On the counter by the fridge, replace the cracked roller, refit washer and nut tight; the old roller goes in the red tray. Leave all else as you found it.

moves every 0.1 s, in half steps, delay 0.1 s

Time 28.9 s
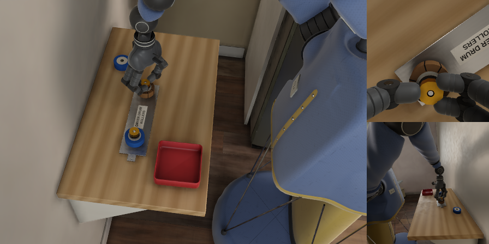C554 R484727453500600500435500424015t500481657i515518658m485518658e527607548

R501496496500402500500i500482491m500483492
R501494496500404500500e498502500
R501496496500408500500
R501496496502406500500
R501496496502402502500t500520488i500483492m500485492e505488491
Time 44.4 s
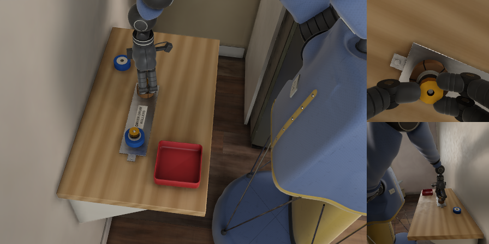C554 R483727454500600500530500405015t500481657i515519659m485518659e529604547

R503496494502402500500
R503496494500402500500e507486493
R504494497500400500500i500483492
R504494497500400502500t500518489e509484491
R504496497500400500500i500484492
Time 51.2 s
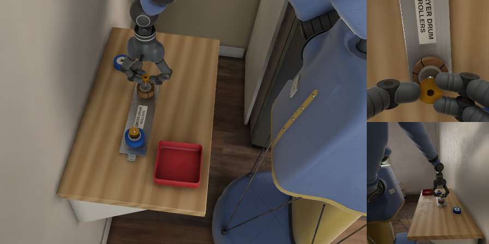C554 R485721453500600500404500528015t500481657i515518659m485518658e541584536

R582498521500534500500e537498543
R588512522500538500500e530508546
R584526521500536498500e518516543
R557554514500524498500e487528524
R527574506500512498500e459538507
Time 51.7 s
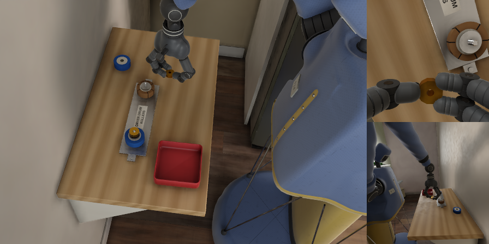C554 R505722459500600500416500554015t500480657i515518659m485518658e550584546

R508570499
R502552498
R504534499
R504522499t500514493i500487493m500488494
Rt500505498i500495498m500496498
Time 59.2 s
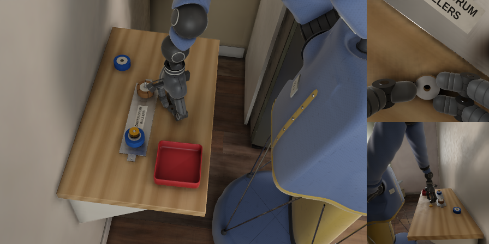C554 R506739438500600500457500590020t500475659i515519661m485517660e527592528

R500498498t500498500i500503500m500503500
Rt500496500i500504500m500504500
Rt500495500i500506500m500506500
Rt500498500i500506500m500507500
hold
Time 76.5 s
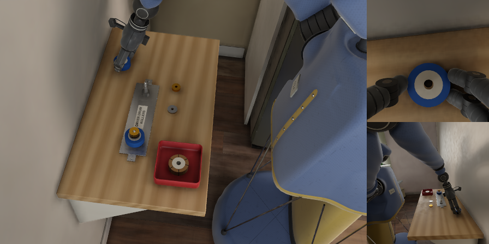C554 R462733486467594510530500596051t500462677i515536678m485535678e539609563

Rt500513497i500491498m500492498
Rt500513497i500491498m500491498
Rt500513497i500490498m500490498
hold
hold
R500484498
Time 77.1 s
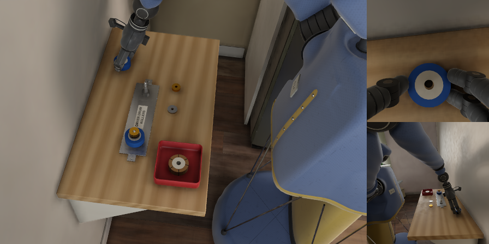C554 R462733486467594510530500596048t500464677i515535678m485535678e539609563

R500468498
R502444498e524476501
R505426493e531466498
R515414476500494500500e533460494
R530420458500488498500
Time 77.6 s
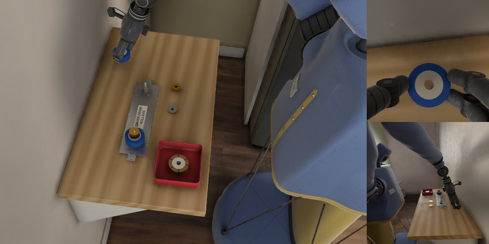C554 R462723486467594510530500596048t500464677i515535678m485535678e544603563

R545450435500482498500
R555482419500478500500
R563500410500474500500e488484470
R563504410500474500500e486482466
R558502417500476500500e484486468
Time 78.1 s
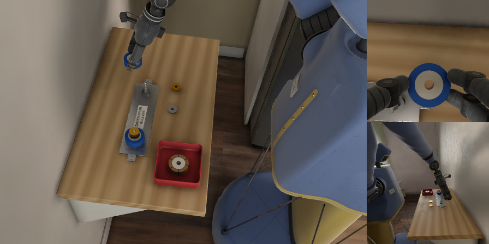C554 R475712466466594504511500599048t500464677i515535678m485535678e546595557

R550504430500480500500e485492474
R535508450498486500500
R520514474498492498500
R508510489
hold
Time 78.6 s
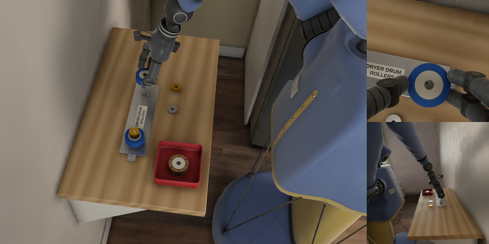C554 R484715453466594499497500600048t500464677i515535678m485535678e542592549

hold
hold
R503506496
R503516496
R503524496
R502524498
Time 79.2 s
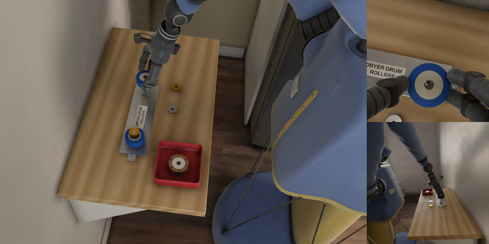C554 R485717452466594499497500600048t500464677i515535678m485535678e540593549

R502524498
R502526498
R503526496e484514498
R502526498e486512498
R502524498
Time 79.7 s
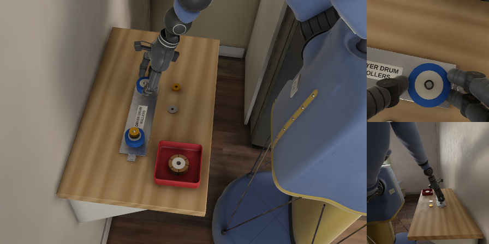C554 R484725452466594499497500600048t500464677i515535678m485535678e536597548

R502520498
R502510498
hold
hold
hold
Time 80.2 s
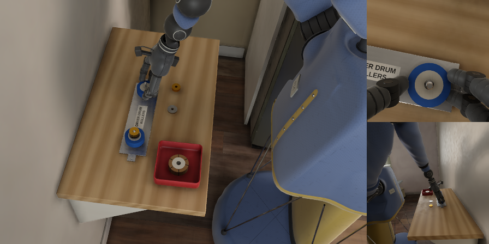C554 R485729452466594499497500600049t500464677i515535678m485535678e534598547

Rt500506499i500495499m500495499
Rt500501500i500499500m500499500
Rt500498500i500501500m500502500
Rt500497500i500503500m500503500
Rt500496500i500504500m500504500
Rt500495500i500505500m500505500
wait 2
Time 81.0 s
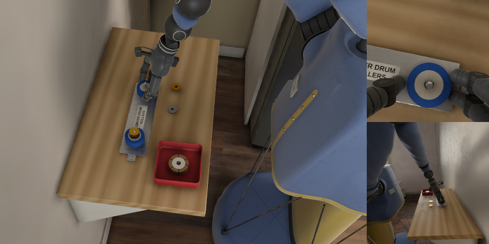C554 R485729452466594499497500600059t500459677i515540678m485540678e533599547

Ri500501500
hold
R500492498
R500480498
R502462498
R502440498
R507432493502496498500e537468507
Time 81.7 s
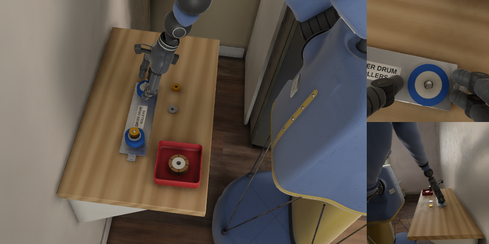C554 R484725453466594499497500600062t500457677i515541678m485541678e536597548

R518436486505486493500e535466497
R525456479508480489500
R525478479508478489500
R521494483508480489500
R516498488505486493500
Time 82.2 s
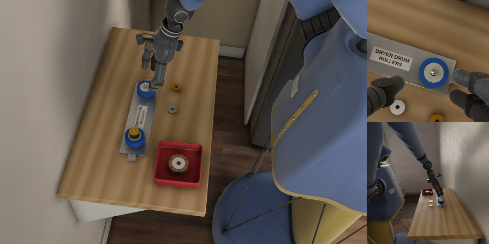C554 R489712449472596499485497599062t500457677i515541678m485541678e542589546

R511498491503492496500
hold
hold
R500498498
hold
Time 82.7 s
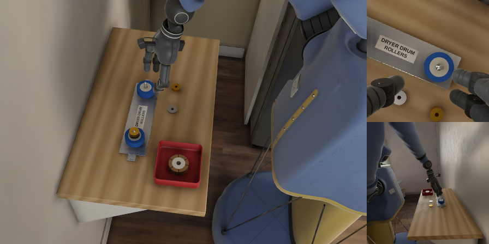C554 R491712448476597499478495597062t500457677i515541678m485541678e542589545

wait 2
Rt500493502i500507502m500507502
Rt500477505i500523504m500523504
Rt500465503i500536502m500536502
Rt500461498i500536499m500536499
Rt500474496i500527496m500527496
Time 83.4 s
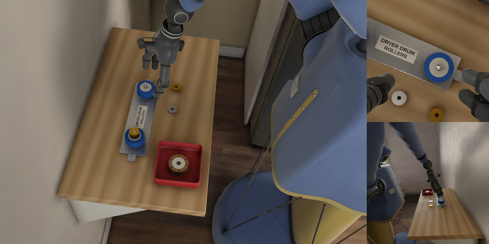C554 R491713448476597499478495597102t500437681i515562682m485562682e542589545

Rt500483496i500516497m500516497
Rt500492498
Rt500496499
Rt500504500i500496500m500496500
R507500495500496498500t500513500i500488500m500488500
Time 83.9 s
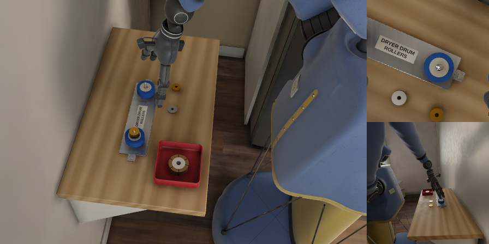C554 R491713448476597499478495597152t500407677i515590678m485590678e542589545

R511500491503492494500
R516502488503488492500t500510499i500490499m500490499
R520504485503484490500t500508499i500490499m500490499
R522506483503480490500t500507500i500489500m500489500
R522506483505480491500t500506500i500488500m500488500
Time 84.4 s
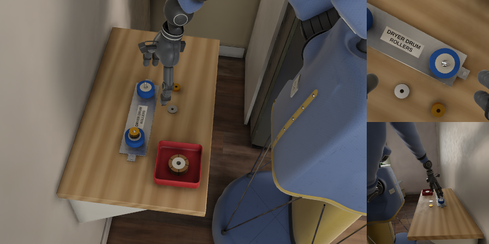C554 R494713446481598499469495595129t500423677i515574678m485574678e540589544

R522506483503480490500t500506500i500488500m500488500
R522506483504482488500t500507500i500488500m500488500e491502491
R522506485503482490500t500508500i500488500m500488500e491500489
R522506483503480490500t500508500i500488500m500488500e489502490
R522506483501480490500t500509500i500488497m500488497e489506492
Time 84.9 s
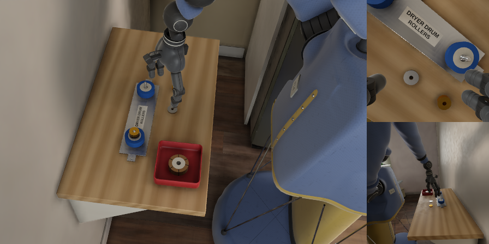C554 R500716442489599500452495588101t500433677i515557678m485557678e538589539

R520506485502482488500t500509500i500488492m500488492
R518508486501484490500t500510500i500488487m500488487
R516514486501486492500t500509500i500488485m500488485
R513522490501488494500t500510497i500489490m500489490
R509528493501492496500t500512490i500496495m500496495
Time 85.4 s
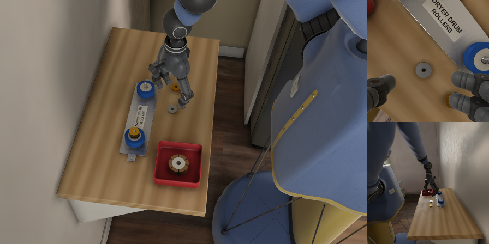C554 R505719438498600500438499579067t500447677i515537666m485537665e534590536

R507530495t500512485i500498498m500498498
R504524497t500512485i500497499m500497499
R502512498t500510491
R502502498t500506499i500499500m500499500
Rt500498504i500497499m500497499
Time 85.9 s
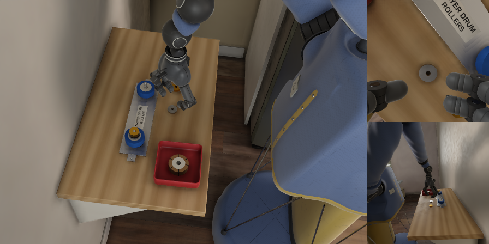C554 R506725438500600500436500577041t500466660i515530660m485530660e530594535

Rt500498500i500499500m500499500
Rt500500497
R500506498t500503496
R500514498
R502526498t500503500e486514500
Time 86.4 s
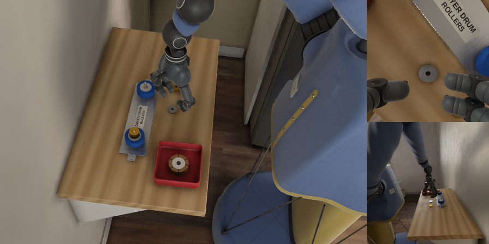C554 R506726438500600500436500577039t500467659i515528660m485528660e529594535

R503534496498498500500e482520500
R503536496
R502530498500500500500
R502522498
R502520498
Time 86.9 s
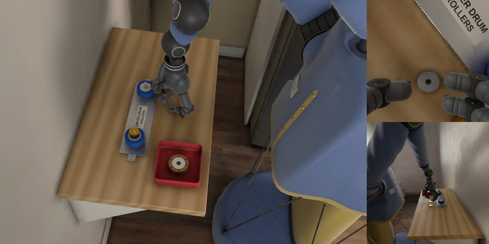C554 R506734438500600500435501576036t500470659i515528660m485528660e525598534

R502518498
R502516498
R500510498
hold
hold
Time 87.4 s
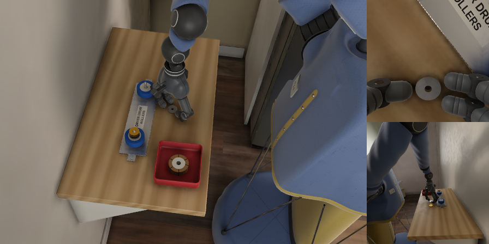C554 R506739438500600500435500576036t500470659i515528660m485528660e522601533

Rt500505500i500495500m500495500
hold
Ri500495500m500495500
Rt500503500i500495500m500495500
Ri500495500m500495500
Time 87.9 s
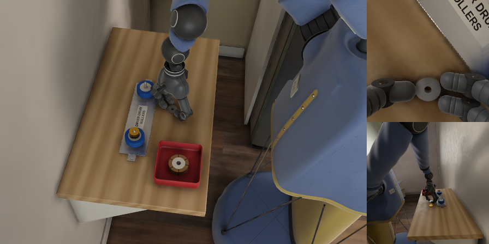C554 R506739438500600500435500576026t500474659i515523660m485523660e522602533

Rt500503500i500495500m500495500
Rt500504500i500495500m500495500
Rt500501500i500495500m500495500
Rt500501498i500499499m500499499
Rt500503497i500498498m500498498
Rt500505497i500498498m500497498
Ri500497498
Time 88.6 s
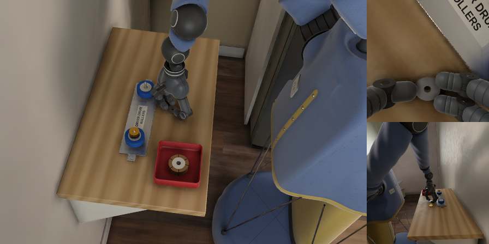C554 R506739438500600500435500576019t500477658i515519660m485519660e522601533

Rt500505499i500495498m500495498
hold
hold
R502490498
R502480498
R502464498e521480507
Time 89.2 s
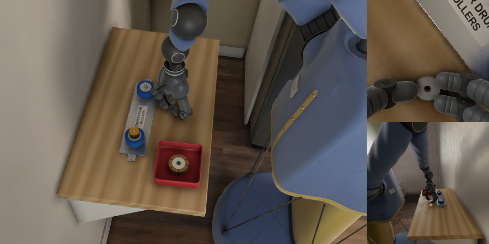C554 R506738438500600500435501576019t500477659i515518660m485518660e522601533

R500446498e531470510
R492424503500496500500e544464518
R478412511500492500500e551464525
R449436532500484500500e538480531
R425468548500474500500e520500531
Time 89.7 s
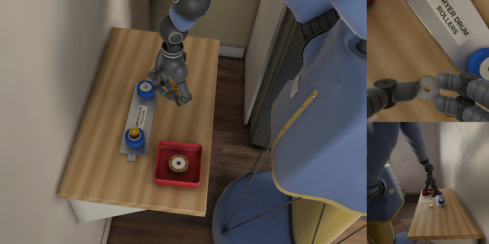C554 R502721440500600499432500574019t500477659i515518660m485518660e532593537

R414494555502472500500e507512525
R423502548502474500500e500514516
R449508532502482500500e495512509
R474510517502490502500e493510505
R489508505e496506503
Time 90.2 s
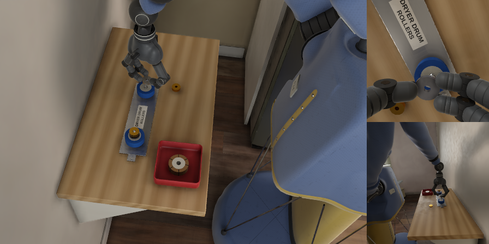C554 R484721452501600499418501558019t500477659i515518660m485518660e534594542

hold
R502498498
hold
hold
R500504498
R500510498
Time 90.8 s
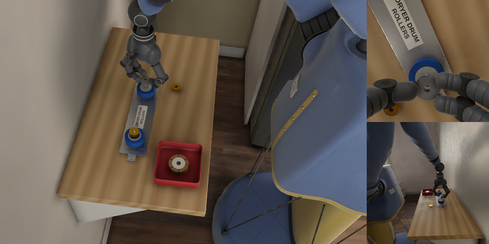C554 R483722453500600500418500557019t500477659i515518660m485518660e534594542

R502514498
R503514496
R503516496
R500516498
R502514498
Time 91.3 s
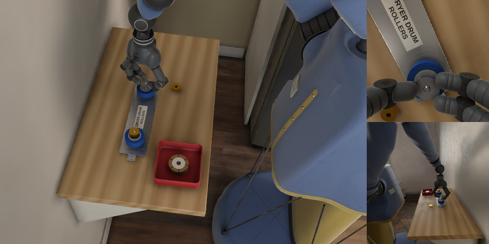C554 R483726453500600500418500557019t500477659i515518660m485518660e532596542

R502512498
hold
hold
hold
Rt500503499i500498499m500498499
Rt500501500i500499500m500499500
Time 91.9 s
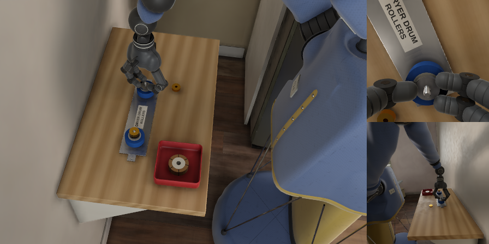C554 R483729453500600500418500557019t500477659i515518660m485518660e530598542

Rt500498500i500502500m500502500
Rt500497500i500503500m500503500
Rt500495500i500505500m500505500
Rt500495500i500507500m500507500
Rt500497499
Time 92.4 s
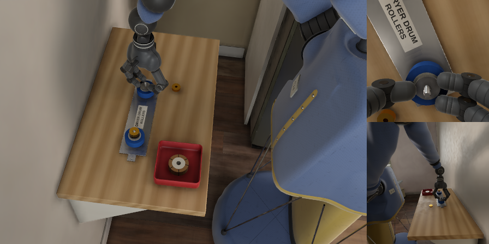C554 R483729453500600500418500557024t500474659i515521660m485521660e530598542

Rt500499499
hold
Rt500501500
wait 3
R501488496
R502476498t500498500i500502500m500502500
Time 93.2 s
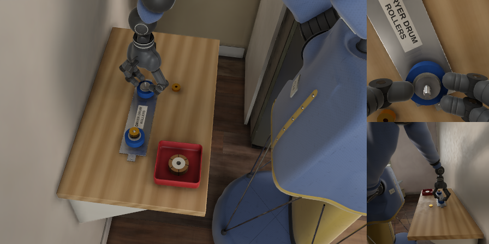C554 R483729453500600500418500557032t500472659i515526660m485526660e530598542

R506456499500498500500
R518446502e533474510
R547458510500496500500e541476524
R578480519500494498500e543488540
R594498525500494498500e540500548
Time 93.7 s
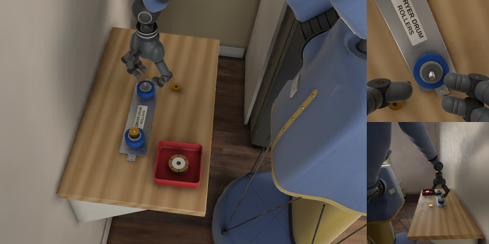C554 R486720453500600500417500556035t500470659i515528660m485528660e537593545

R592508524500494500500e536504545
R573526516500494500500e516514532
R549540509500496498500e495522520
R524538503
R510528501
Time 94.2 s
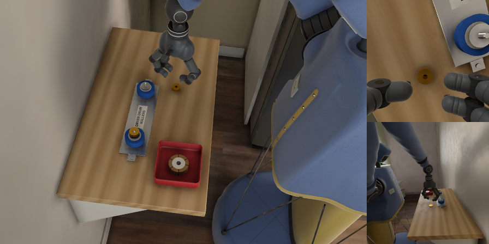C554 R507723459499600500414499552035t500470659i515528660m485528660e544594553

R504512499
R504502499
hold
hold
R500506498
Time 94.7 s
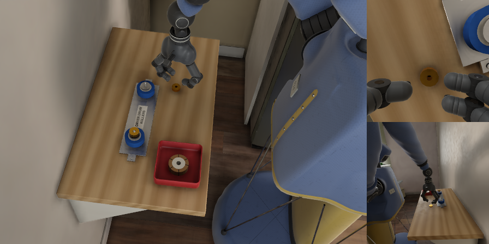C554 R509728460500600500414500551035t500470659i515528660m485528660e542596554

R500516498
R502526498
R502530498
R503530496
R503528496e484514496
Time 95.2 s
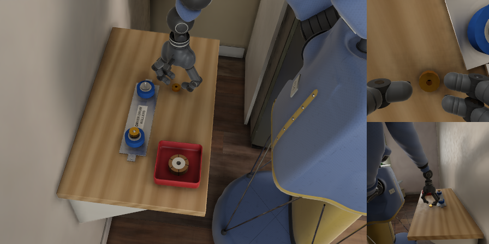C554 R509733460501600500414501551035t500470659i515528660m485528660e539599554

R502524498
R500518498
hold
R502502498
hold
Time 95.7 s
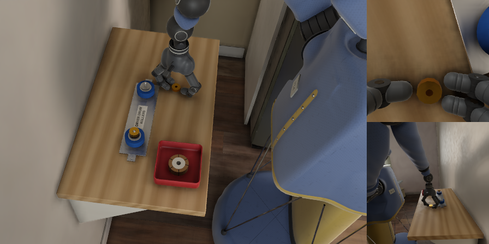C554 R509739460501600500414501551035t500470659i515528660m485528660e535602552

Rt500510500i500491500m500491500
Rt500513500i500488500m500488500
Rt500512500i500488500m500488500
Rt500499499i500500499m500500499
Rt500499498i500500498m500501498
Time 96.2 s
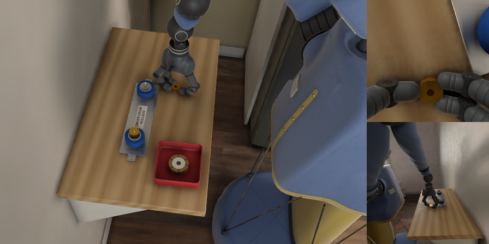C554 R509739460500600500414500551018t500479659i515520661m485520661e535602553

Rt500503496i500498497m500499497
hold
Rt500507497i500494498m500495498
Rm500495499
Rt500505499
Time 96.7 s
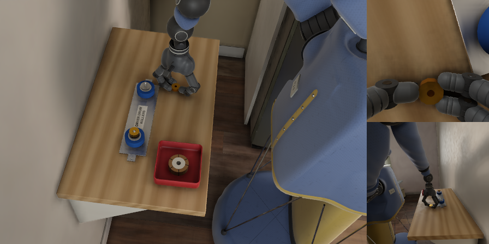C554 R509739460500600500414501551018t500479657i515521659m485520659e535602553

Ri500494498m500495499
R500490498t500505498
R500480498t500506498i500494498m500495498
R503462496
R503442496
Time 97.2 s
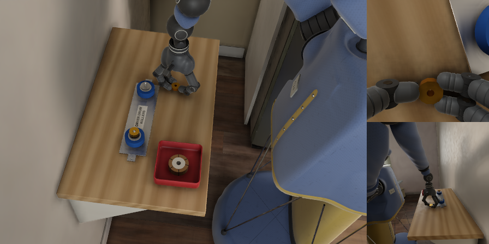C554 R509738460500600500414500551017t500480658i515520660m485519660e536601553

R491426495502498500500e538464503
R471420490502496500500e533462492
R446434481500494500500e511472479
R421464473500490500500e480490467
R413490472500490500500e463502459
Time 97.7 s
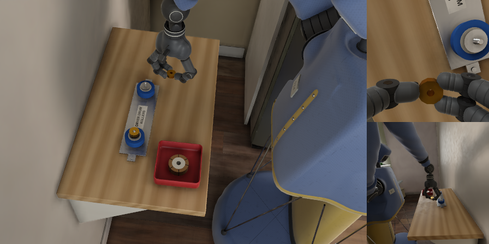C554 R503721458500600500413500549017t500480658i515520660m485519660e543592551

R421502473500490500500
R440504480500492500500
R465508487
R487508494502498502500
R496504497
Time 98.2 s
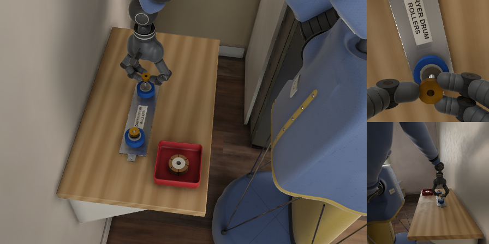C554 R484721453502600500409502542017t500480658i515520660m485519660e535593542

hold
R503498496500500502500
hold
hold
R502502498
